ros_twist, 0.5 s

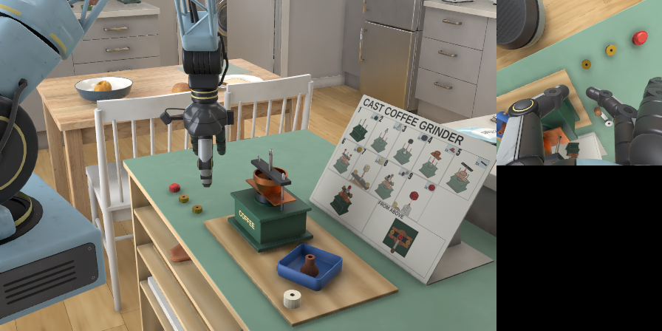R 630 314 901, 0 -1 -100, 62 79 -1, 29, tips 0 -30 175, 30 119 162, 0 22 177, -30 120 161. Camera -69 -703 1445, 58 71 -39, 78 -63 0

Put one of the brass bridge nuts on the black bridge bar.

twist: {linear: {x: -0.016, y: 0.044, z: -0.055}, angular: {x: 0.01, y: 0.01, z: -0.11}}
gripper: {position: 0.035}
thumb: {thumb_x: 0.000, thumb_y: -0.015, thumb_z: 0.007}
index: {index_x: 0.000, index_y: 0.007, index_z: -0.005}
middle: {middle_x: 0.000, middle_y: 0.035, middle_z: 0.010}
ring: {ring_x: 0.000, ring_y: 0.007, ring_z: -0.007}
